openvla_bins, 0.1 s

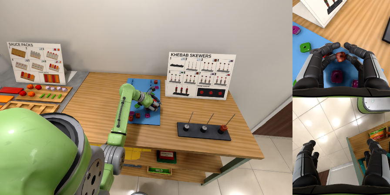R 546 515 541, 0 70 72, -88 -34 33, 126, tips 18 -74 147, 18 74 147, -18 74 147, -18 -74 147. L 69 42 804, 65 29 70, 40 66 -64, 7, tips 18 13 145, 18 -10 144, -18 -19 146, -18 18 146. Base. Head 29 46. Camera 1506, 0 -70 -72

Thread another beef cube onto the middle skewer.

128 128 128 128 128 128 255 128 128 128 128 128 128 128 128 128 128 128 128 129 125 125 128 128 128 13 128 128 128 128 128 128 128 128 128 128 128 128 128 128 128 128 128
